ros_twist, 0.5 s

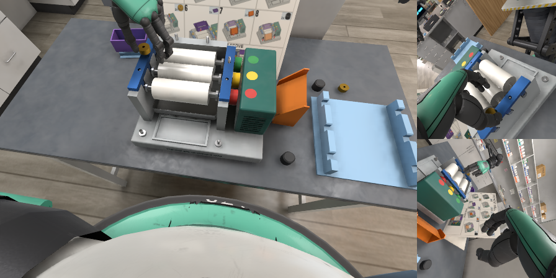R 472 -272 1124, 46 20 -86, 10 96 27, 33, tips 15 23 125, 23 71 125, 6 71 125, -10 40 66, -22 39 60. L 434 201 1006, -1 0 -100, 34 94 -1, 56, tips 22 -13 125, 24 -84 126, 6 -84 125, -10 -40 66, -21 -39 59. Base. Head 9 60. Camera 105 10 1298, 41 8 -91, 15 -99 -1

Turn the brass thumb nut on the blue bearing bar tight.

right_twist: {linear: {x: 0.000, y: 0.000, z: 0.000}, angular: {x: 0.00, y: 0.00, z: 0.00}}
right_gripper: {position: 0.033}
right_thumb: {thumb_x: 0.000, thumb_y: 0.000, thumb_z: 0.000}
right_index: {index_x: 0.000, index_y: 0.000, index_z: 0.000}
right_middle: {middle_x: 0.000, middle_y: 0.000, middle_z: 0.000}
right_ring: {ring_x: 0.000, ring_y: 0.000, ring_z: 0.000}
right_little: {little_x: 0.000, little_y: 0.000, little_z: 0.000}
left_twist: {linear: {x: -0.004, y: -0.065, z: 0.000}, angular: {x: 0.00, y: 0.01, z: 0.01}}
left_gripper: {position: 0.061}
left_thumb: {thumb_x: -0.011, thumb_y: -0.001, thumb_z: -0.002}
left_index: {index_x: 0.000, index_y: 0.000, index_z: 0.000}
left_middle: {middle_x: 0.000, middle_y: 0.000, middle_z: 0.000}
left_ring: {ring_x: 0.000, ring_y: 0.000, ring_z: 0.000}
left_little: {little_x: 0.000, little_y: 0.000, little_z: 0.000}
cmd_vel: {linear: {x: 0.000, y: 0.001}, angular: {z: 0.001}}
head: {pan: 0.00, tilt: 0.00}
